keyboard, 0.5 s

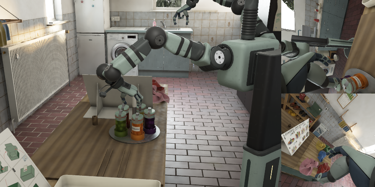R 252 155 1879, 0 100 0, -92 0 40, 61, tips 13 3 104, 20 76 105, 5 76 105, -8 34 55. L -40 459 1260, 11 87 47, -98 1 20, 48, tips 13 -9 104, 20 -70 106, 6 -70 105, -8 -33 55. Base. Camera 720, 0 31 95, 100 0 0

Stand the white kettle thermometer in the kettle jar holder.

esc
